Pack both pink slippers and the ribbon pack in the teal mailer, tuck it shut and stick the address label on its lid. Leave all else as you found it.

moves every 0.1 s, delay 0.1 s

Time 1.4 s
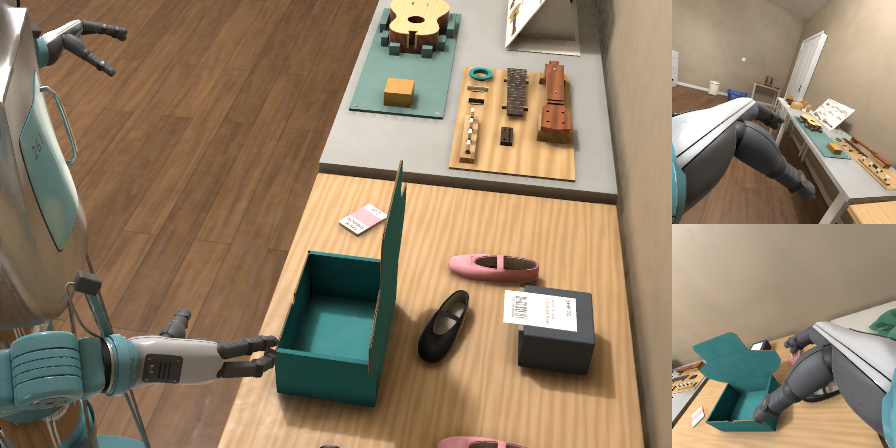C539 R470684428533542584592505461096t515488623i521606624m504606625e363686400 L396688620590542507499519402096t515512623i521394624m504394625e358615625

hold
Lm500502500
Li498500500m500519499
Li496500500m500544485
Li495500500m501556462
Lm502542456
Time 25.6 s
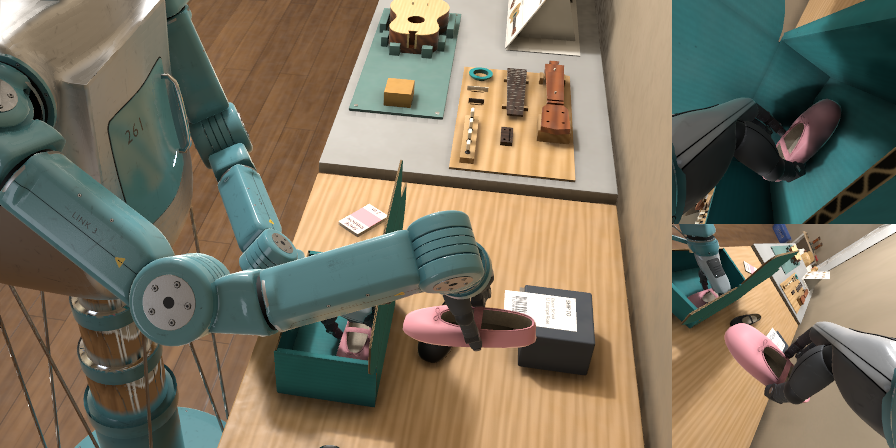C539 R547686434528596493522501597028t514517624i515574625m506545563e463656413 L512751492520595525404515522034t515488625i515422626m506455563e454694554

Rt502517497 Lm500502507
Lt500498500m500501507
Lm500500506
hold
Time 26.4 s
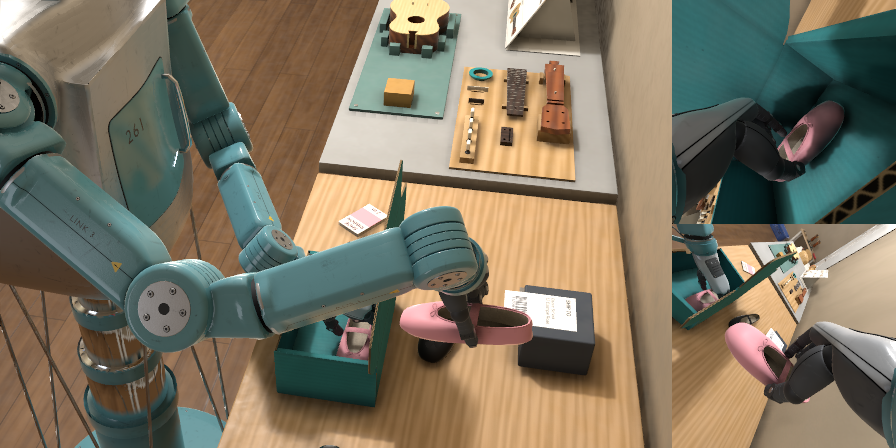C539 R545684434529595493526499596028t515517624i515575625m506545563e462657412 L512748492520595525404515522032t515486625i515421626m506457574e454694554

R458474509503517495500 L494455501500501500500t500502500i501497500
R453476516505518496500 L495454503498503501500t500508500i501492500e506500511
R451482522508518498500 L495459505496507502500t499512500i500488500e508499518
R452493528510517501500 L496470508493514503500t500510500
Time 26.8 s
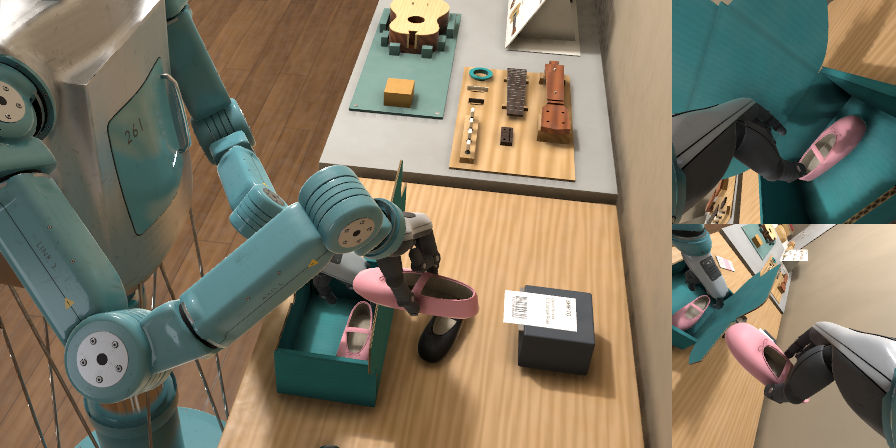C539 R527674439533594490549492587028t515517624i515575625m506545563e447666403 L510730493520595522404515525038t515490625i515416626m506457574e454695558

R455503533512515504500 L497479511491520504500
R461515536512514507500 L498485519490524504500
R467523538512513509500 L499487528490524504500
R473531539510512509500 L500489541492523503500
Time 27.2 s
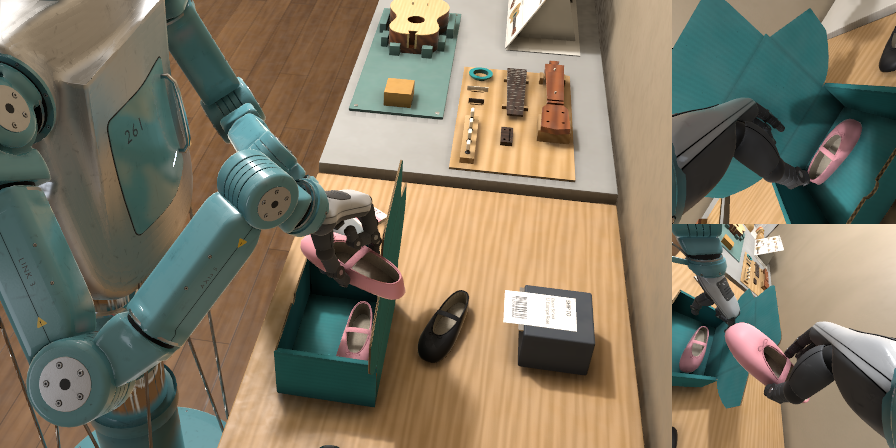C539 R509677453526597498567483572028t515517624i515575625m506545563e435675402 L508721499519598504415515550050t515498625i515409626m506457574e457694574

R479535539509513510500 L500492552496520502500
R484539539506514510500e488528534 L501497558500514501500e500466570
R488542538503516510500 L502502559503509499500e496464561
R493544536500519511500 L504506559506504498500
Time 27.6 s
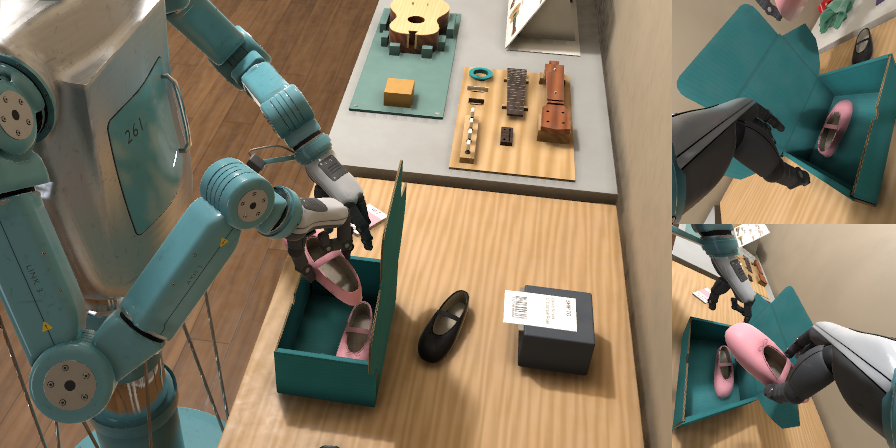C539 R500693469513599505582486555028t515517624i515575625m506545563e429686413 L508718520517598495430516570050t515498625i515409626m506457574e458684604

R496544535497522511500 L503509559509501497500
R500541531493524509500e504512543 L504512558510499496500
R502536527490524508500e513505536 L504516557511498495500
R505531521488523507500e518501535 L505520555511497495500
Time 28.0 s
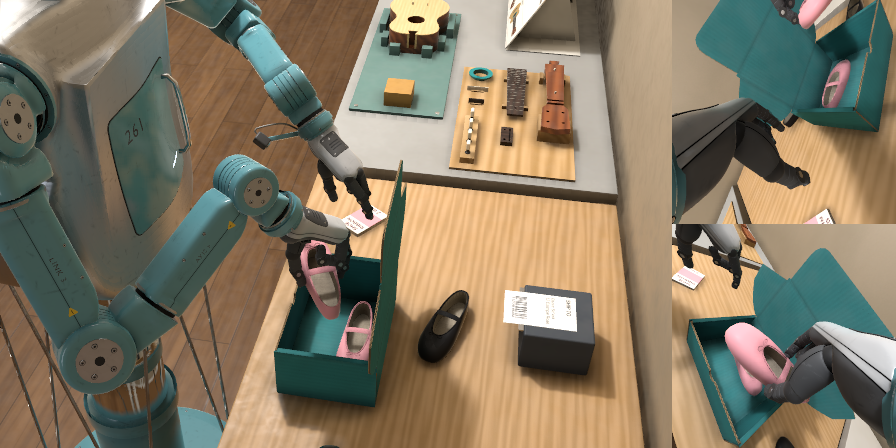C539 R498711483498600498597502526028t515517624i515575625m506545563e428695431 L510722545522597507432511572050t515498625i515409626m506457574e453670623

R506527517487523507500e517499539 L506523553512497495500
R506522515487522506500e516497541 L507527548512498495500
R506519513487520505500e519493533 L507529541511499496500
R505514509490515504500e521490520 L506527529508501497500
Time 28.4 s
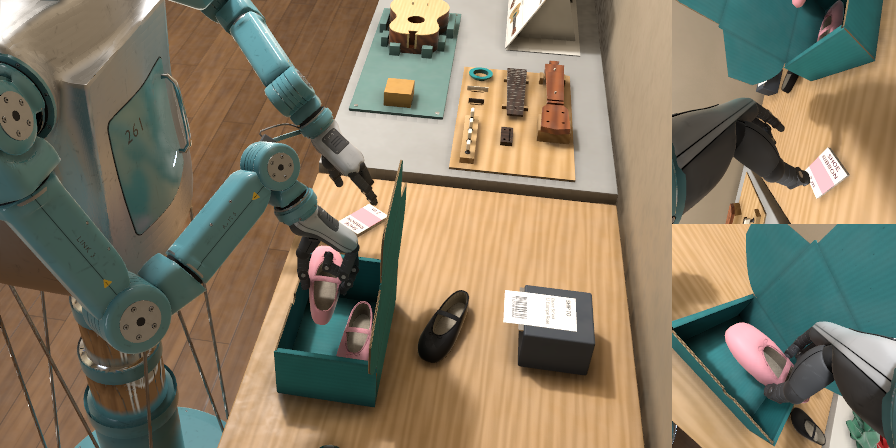C539 R500722490485597482599514492028t515517624i515575625m506545563e435694447 L513732567529593523430504571050t515498625i515409626m506457574e447662631

R504509505493510503500e518490510 L505521517505502499500
R502505502496505501500e510494505 L502512507
R500502501499502500500e503498501 L500504502501500500500
hold
